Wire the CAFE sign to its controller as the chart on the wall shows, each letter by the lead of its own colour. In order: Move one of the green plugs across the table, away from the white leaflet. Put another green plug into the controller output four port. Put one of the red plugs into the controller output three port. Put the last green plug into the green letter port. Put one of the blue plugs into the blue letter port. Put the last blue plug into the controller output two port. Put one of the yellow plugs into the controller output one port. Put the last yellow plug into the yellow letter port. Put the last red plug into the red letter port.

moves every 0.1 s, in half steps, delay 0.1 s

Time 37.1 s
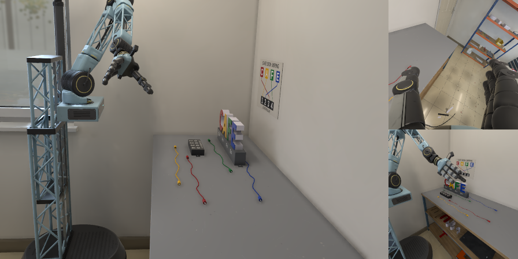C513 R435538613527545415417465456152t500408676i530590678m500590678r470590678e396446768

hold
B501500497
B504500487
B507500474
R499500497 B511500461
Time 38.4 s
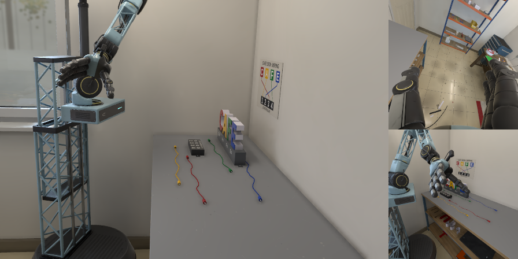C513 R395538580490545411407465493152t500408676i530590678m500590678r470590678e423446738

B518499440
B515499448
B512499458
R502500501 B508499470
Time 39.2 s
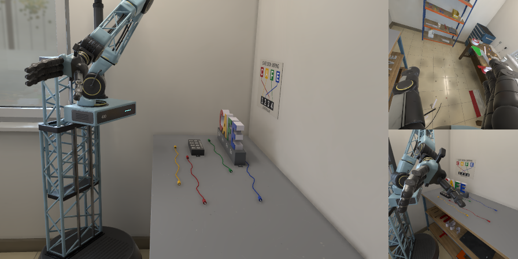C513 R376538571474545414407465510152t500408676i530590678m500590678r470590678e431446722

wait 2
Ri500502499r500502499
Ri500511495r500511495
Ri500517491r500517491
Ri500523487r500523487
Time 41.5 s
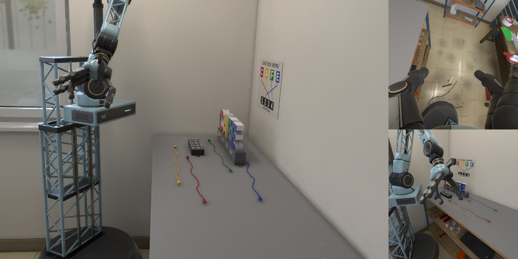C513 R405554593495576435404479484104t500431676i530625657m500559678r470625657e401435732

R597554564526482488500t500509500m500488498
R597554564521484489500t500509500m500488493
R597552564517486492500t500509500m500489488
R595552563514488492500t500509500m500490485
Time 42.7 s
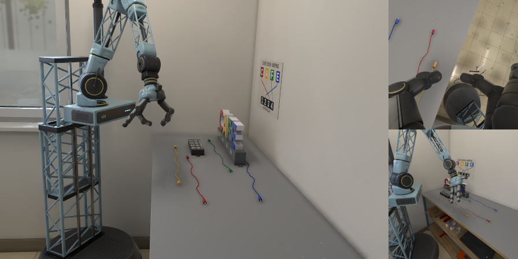C513 R465587632516589458409497459035t500466658i530625657m500524660r470625657e418440730

R600550563t500506500
R601550561502498501500t500506500
R601550561t500503500i500499501m500497499r500499501
R600550559503500502500t500501500i500500501m500499500r500500501
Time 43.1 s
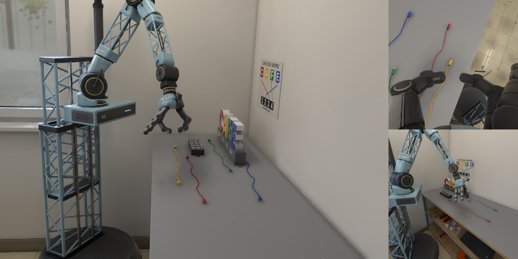C513 R486597645516589458409496458027t500473658i530625657m500523660r470625657e435451740

R598550558503502502500
R600550559505504503500t500501500m500501500
R602550560505506503500e566566542
R600550559508506502500m500501500e561566535
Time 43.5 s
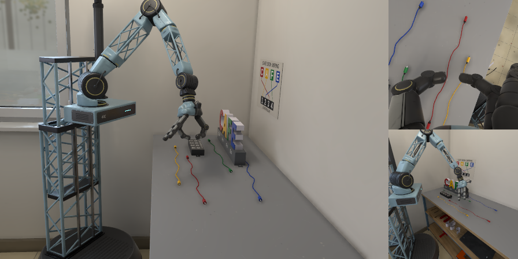C513 R507608657512591460408495460026t500474658i530624658m500523660r470624658e450465751

R599550556510508504500i500501499r500501499e559570529
R599550556511510502500
R600550554512510503500
R594548550512510503500i500502498r500502498
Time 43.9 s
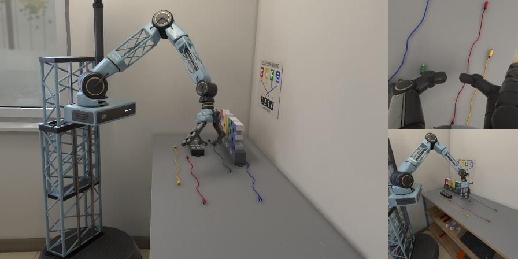C513 R525617668508593464406494466026t500474658i530623658m500523660r470623658e459477757

R586544543513510501500
R573540538512508500500
R561536528510504499500
R543534522507502500500
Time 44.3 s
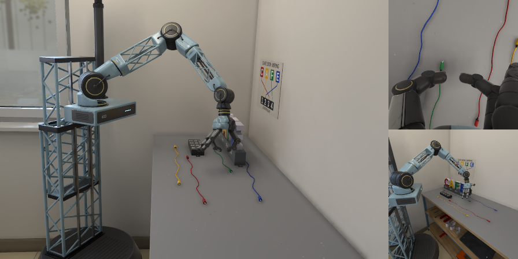C513 R544627678502596472404494473026t500474658i530623659m500523660r470623659e471493757

R529530513
R516520508
R506508501
hold
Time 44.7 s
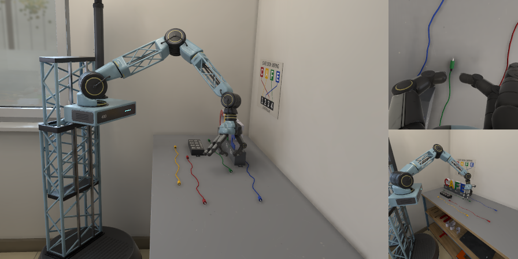C513 R550633681502596474404495473026t500474658i530623659m500523660r470623659e474498756

hold
hold
hold
hold
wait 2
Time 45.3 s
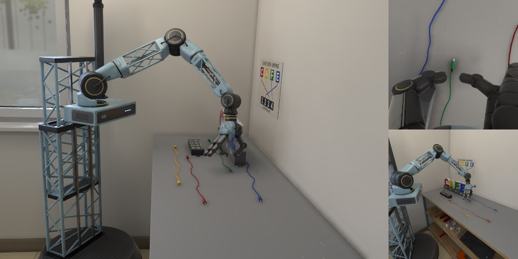C513 R550633681503597474404495473026t500474658i530623659m500523660r470623659e474497756

R499512497
R499526495
R500540493500498500500
R501546491500496500500
R498552492500494500500
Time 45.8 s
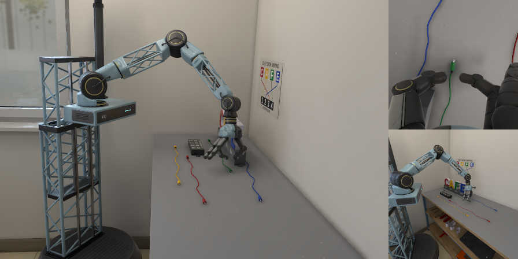C513 R550639680503597474404495472026t500474658i530623659m500523660r470623659e477501754

R497554493501494498500
R499546495501494498500
R498538496
R500528500
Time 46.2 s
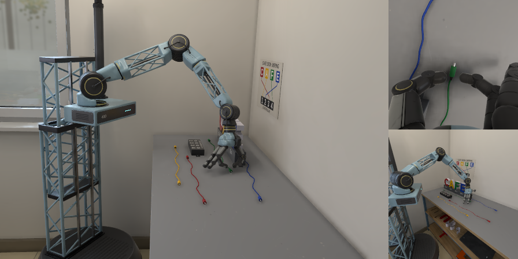C513 R550649679504597474405496468026t500474658i530623659m500523660r470623659e480506751

R499520502
R500512500
R498514499
hold
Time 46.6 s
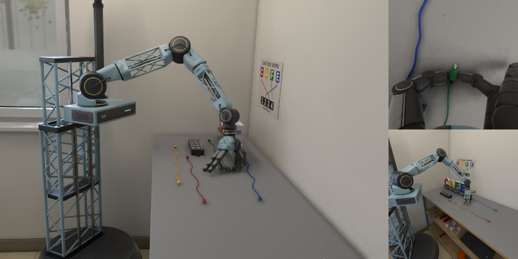C513 R550652679505597475405496468025t500475657i530623659m500523660r470623658e480507751

Rt500499502r500502498
Rt500499503m500500501
Rr500502497
Ri500502498m500499501r500502498
R496508500t500503502m500496501r500501499
R496506500
Rt500504501m500495500
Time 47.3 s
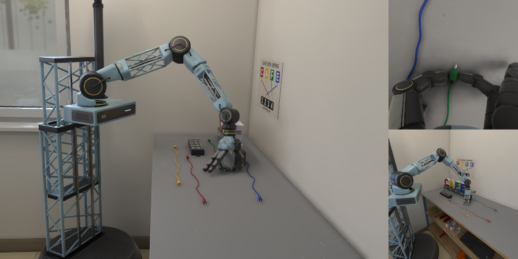C513 R550652679505597475405496468022t500476657i530622659m500522660r470623658e480507751

R497506498m500495500
Rt500503501m500495500
Rm500495500
Rt500503501m500495500
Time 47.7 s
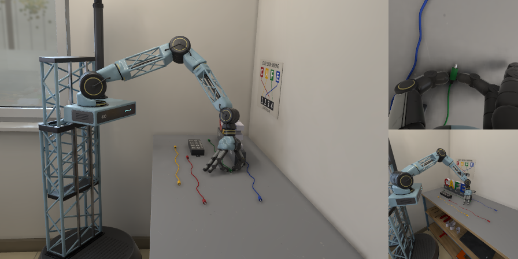C513 R550652679505597475405496468013t500479657i530622660m500516660r470623658e480507751

Rt500503501m500495500
Rt500499500m500499499
R498502499t500504497i500501499m500491494r500499500
R498498499t500510494i500497502m500482488r500496503
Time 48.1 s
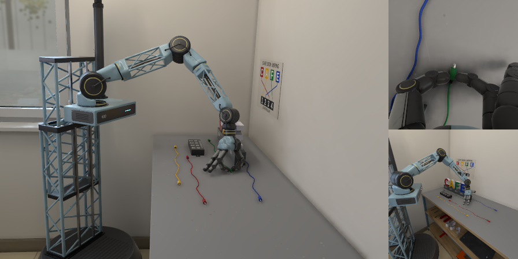C513 R550652679504597475405496468010t500481657i530622660m500513660r470623659e480507751

R498490499t500515492i500494505m500477485r500493506
R498482499498500499500i500492506r500492507
R495476492t500515492i500494504m500477485r500493505
R491472485497500501500t500512494i500495503m500480489r500493505
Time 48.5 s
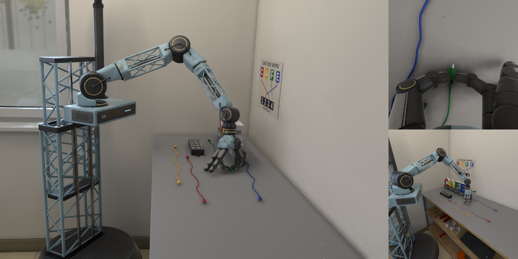C513 R550650678504597474405495468006t500482657i530614666m500511659r470615665e480506752

R487470471490500505500t500508496i500497502m500485492r500492505
R482472461480500509500t500506497m500489494r500492505
R479474450469498512500t500507497i500503498m500488493r500495503
R478474440462496512500t500509495m500485491r500496502
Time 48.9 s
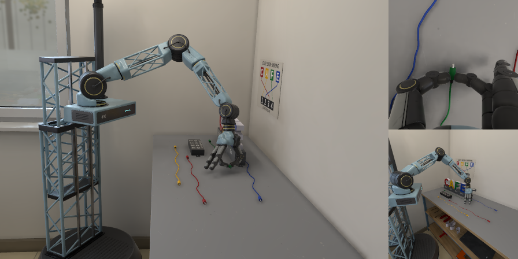C513 R546643672500594465406489469006t500482657i530603673m500511660r470605672e478508758

R476478432458494512500t500510494i500504497m500483489
R478480428456490511500t500512493m500480487r500498501
R477482423456486506500t500513492m500478485r500497501
R477484415458482503500t500515491m500476483
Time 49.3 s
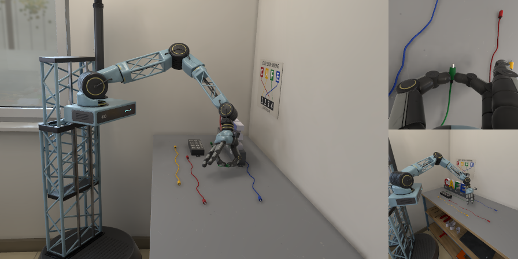C513 R542638657496580441409473469006t500482657i530602674m500511660r470602674e478522772

R477486407462476498500r500497501
R477488399465472495500t500516491m500475483r500496502
R477490392473468491500r500496502
R479492389478466486500
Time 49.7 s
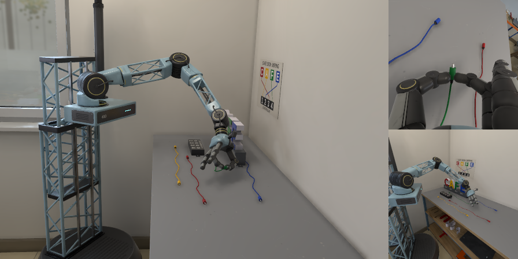C513 R538635637509564424415466461005t500483657i530602674m500512660r470597675e479531774

R482494391486468484500
R483498398495470485500e531448383
R487498406501474487500
R489502414507480488500
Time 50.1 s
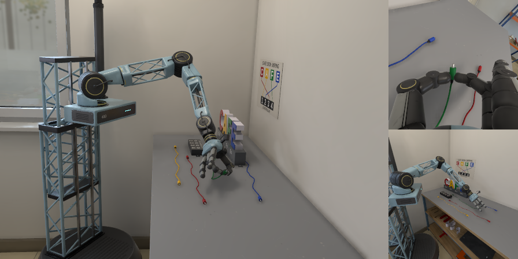C513 R535634618529556423421469448005t500483657i530602674m500512660r470595676e484525760

R492502420511486490500
R494502421513490489500
R496504425517496492500
R496504430519500495500
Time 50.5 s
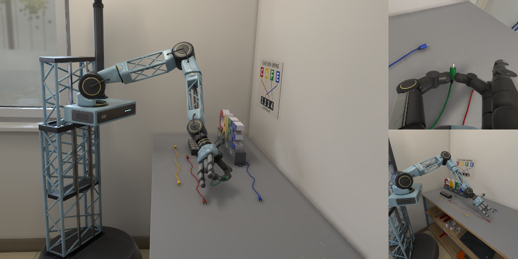C513 R533635600542558430425479437005t500483657i530602674m500512660r470595676e486510724

R497504432521502496500e470444360
R497506432523506497500e464450363
R501506433525512501500e457456366
R502506436527516502500
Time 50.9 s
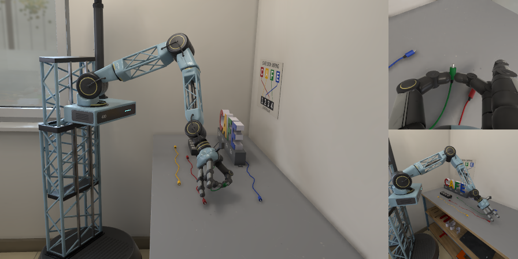C513 R533637586540567438422489438005t500483657i530602674m500512660r470595676e480501698

R501506437527522505500
R501510437528528508500
R505510442530530509500
R505512447529532511500
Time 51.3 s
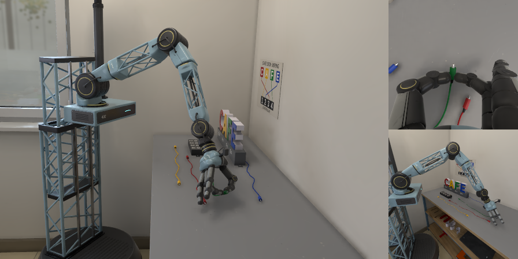C513 R533639573527579446413497452005t500483657i530602674m500512660r470595676e471499675

R504510451526534511500
R507514458523534512500
R508516460522534514500
R505516461521534515500
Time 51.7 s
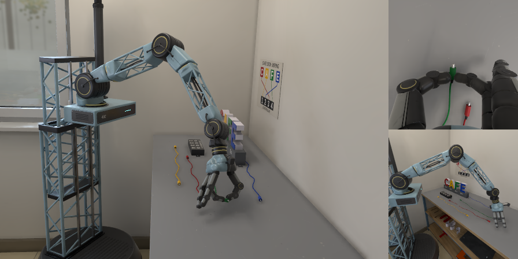C513 R534642564508590456404496474005t500483657i530602674m500512660r470595676e470510662

R506516464519532514500
R505516468516530512500
R506520471514526511500
R508522472511520509500
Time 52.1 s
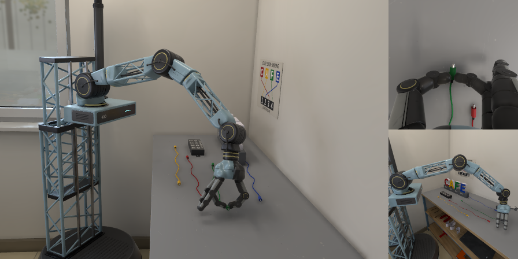C513 R535645557490595469401489496005t500483657i530602674m500512660r470595676e471529653

R507526476507514507500
R505526484
R502520492502502501500
R502508497t500514492m500475484r500499500
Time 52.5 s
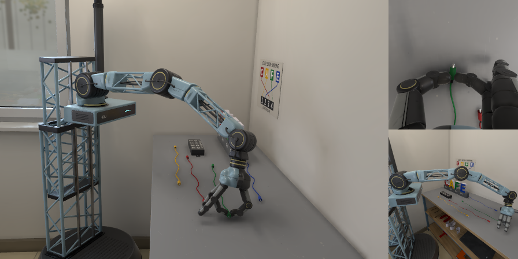C513 R536650553484595475401484504005t500483657i530602674m500512660r470595676e470544647

Rt500511494i500505497m500480488r500498501
Ri500506496m500481488r500498501
hold
Rt500506497i500502499m500489494r500499500
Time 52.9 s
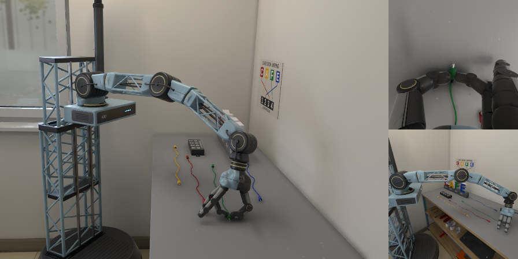C513 R536650553483595475401484504005t500483657i530603673m500511660r470596676e470545647

Rt500501500i500499500m500499500r500500499
Rt500499500m500501500r500500499
Ri500499500r500500501
Rt500499499m500500499r500498501
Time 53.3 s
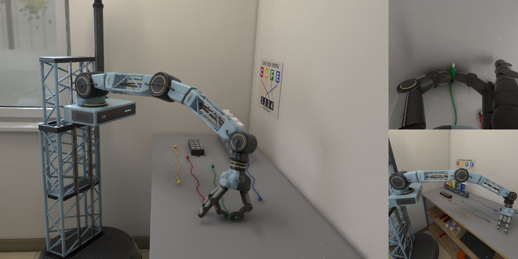C513 R536650553483595475401484504008t500482658i530601674m500513661r470596675e470545647

Rt500498500i500501500m500501500r500499501
Rt500495500i500505498m500505500r500505498
Rt500492500i500513492m500509499r500513493
R500502500t500493500i500510493m500509499r500515492
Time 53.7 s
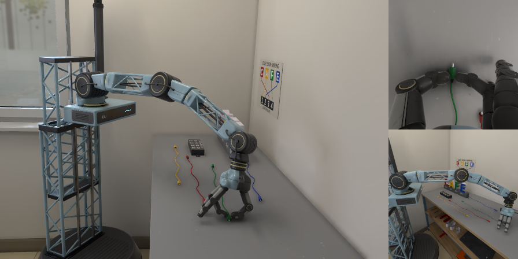C513 R536650553484595475401484504013t500479658i530606672m500515661r470600674e470545647

Rt500496500i500514489r500517488
Rt500499500r500513490
Ri500508493r500510492
Ri500506495r500511491
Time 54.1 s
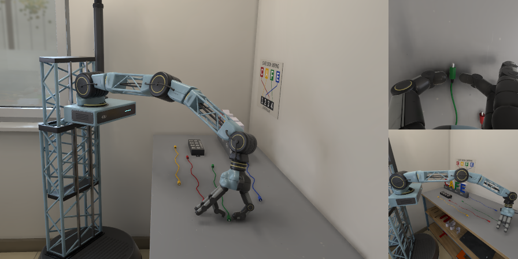C513 R536651553484595475401484504025t500474657i530615665m500523660r470615665e470545647

hold
Rr500504496
Ri500505496r500501499
Ri500505496
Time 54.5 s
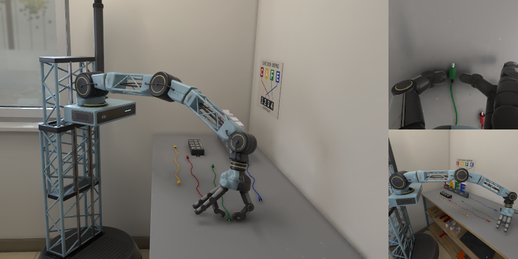C513 R536651553484595475401484504025t500474657i530617664m500523660r470624657e470545647

R501494503i500505496
R502480508i500505495
R503468523i500504496
R501464540503500499500i500504496
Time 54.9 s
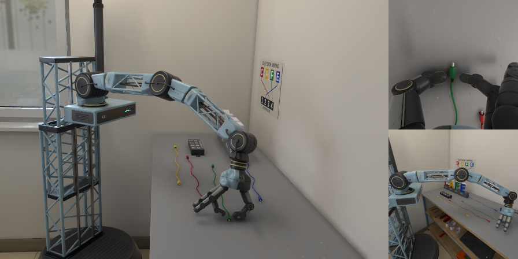C513 R536648554484595475401484504025t500474657i530621660m500523660r470625657e471540649

R501464559508502498500i500503497e503426523
R499468579513504498500
R494472590517504499500
R492480601522504499500i500503497
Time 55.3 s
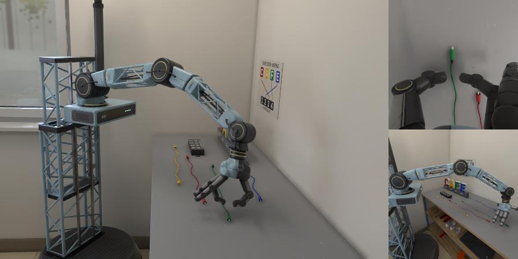C513 R536642567485597481401486504025t500474657i530620662m500523660r470625657e471524655

R492484601523504497500i500503497
R491488602524506498500i500503497
R493488604524506498500i500503497
R493490604524504498500i500503497
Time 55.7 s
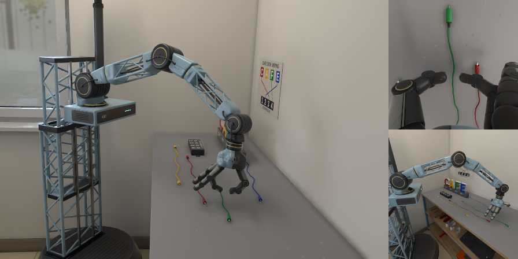C513 R535639589487599496401487506025t500474657i530618663m500523660r470625657e469511660

R491492602524504498500
R490494604524506498500i500505496
R490494604524506498500e484462504
R490494604524504498500i500505496e482466503
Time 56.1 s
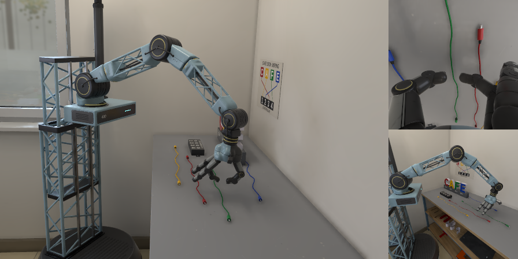C513 R533637611489599512401488507025t500474657i530617663m500523660r470625657e467501663

R491496602524504498500i500505496e485472502
R491496602523504497500i500504496e485472502
R491496602523504497500
R490496601524506498500i500504496
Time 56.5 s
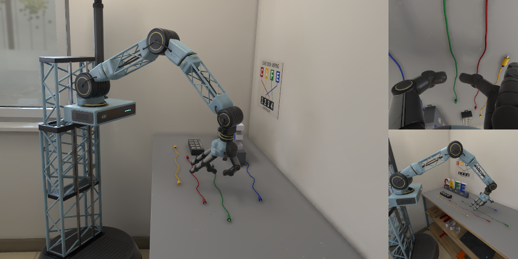C513 R532636633492596527401489508025t500474657i530621660m500523660r470625657e463495665

R490500601524506498500
R491500602524504498500
R491500602523504497500
R491502602523504497500
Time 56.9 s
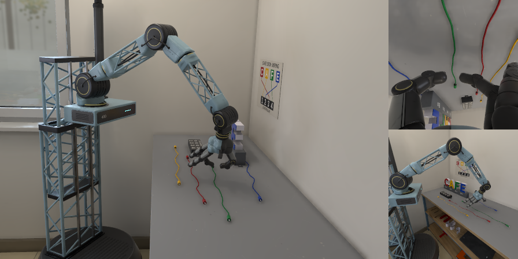C513 R530636654494591541401489510025t500474657i530621660m500523660r470625657e462491665

R492504601523504497500
R494506595523504497500e492502486
R495510586518504497500e495506485
R494514571515504498500i500505496
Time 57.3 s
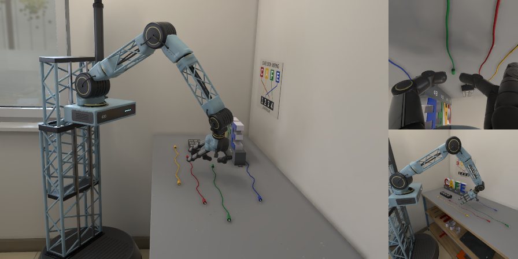C513 R528636675497584554401489511025t500474657i530621660m500523660r470625657e460490664

R496516556510502499500
R498520538i500503497
R497518524503500499500
R499510509
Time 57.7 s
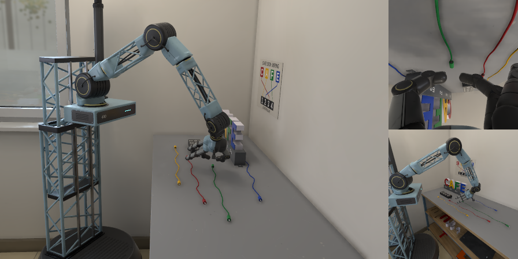C513 R528640686498581559401489512025t500474657i530625657m500523660r470625657e462492664

R500502500
hold
hold
hold
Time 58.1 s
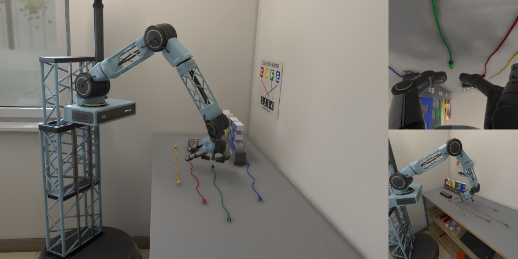C513 R528641686499581559401490512025t500474657i530625656m500523660r470625657e462492664

R501514503
R501530505502502501500
R502540508
R502540508
R499532509
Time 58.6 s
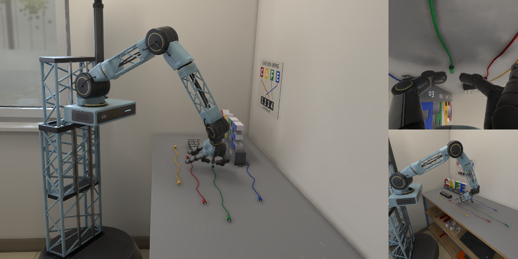C513 R528647688499580560401489512025t500474657i530625656m500523660r470625657e464498663

R500524507
R500514504
R499508502499500502500
Rt500500501
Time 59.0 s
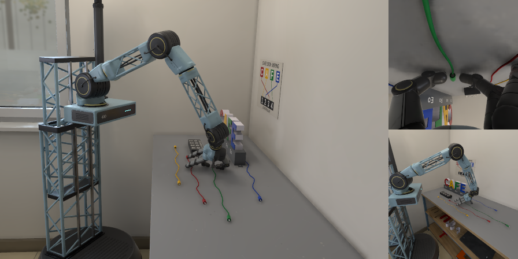C513 R528651689499580560401489513025t500475657i530625656m500523660r470625657e466500663

hold
Rt500499502
hold
Rt500500502m500498500
Rt500504501m500495500
hold
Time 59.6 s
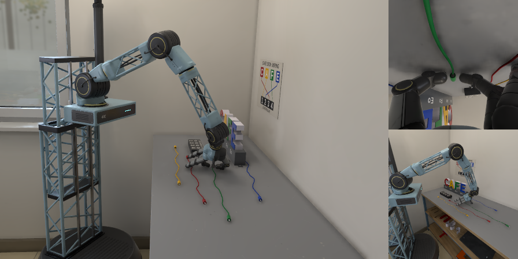C513 R528651689499581559401489513024t500475657i530625656m500522660r470625657e466499663

Rt500504501m500495500
Rt500503501m500495500
Rm500495500
Rt500503501m500495500
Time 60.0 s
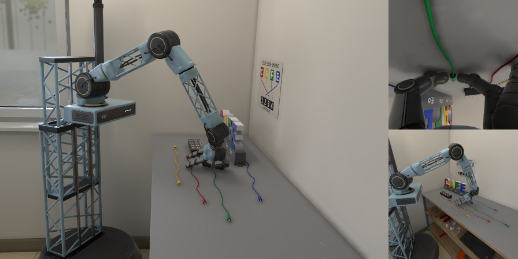C513 R528651689499581559401489513014t500479657i530625656m500516660r470625657e466500663

Rt500503501m500495500
Rt500504501m500495500
Rt500504501m500495500
Rt500501499i500499501m500496498
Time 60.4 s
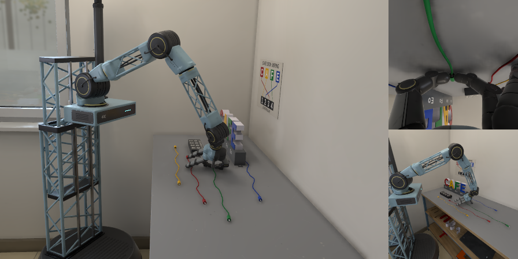C513 R528651689499581559401489513007t500481658i530625656m500511661r470625657e466499663

Rt500507496i500494505m500486491r500496504
Rt500513492i500493506m500478484r500493506
Rt500515491i500493506m500475482r500493506
Rt500517491i500492506m500474482r500492506
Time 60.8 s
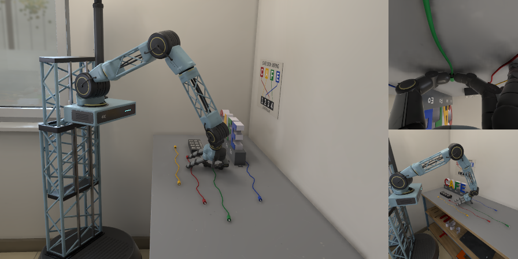C513 R528651689499581559401489513006t500481657i530622660m500511660r470621660e466500663

Rr500492506
Ri500492506r500492506
Ri500492506m500474481r500492505
Rr500492505
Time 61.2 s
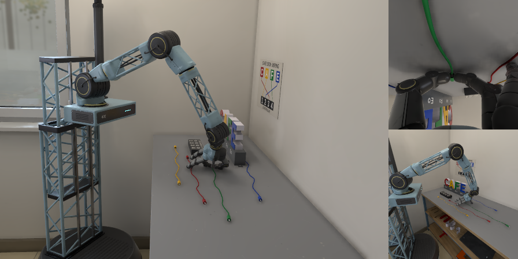C513 R528651689498581559402488513006t500482658i530618662m500511661r470611668e466500664

hold
R499502502i500492506r500493504
R499498502
R501492503
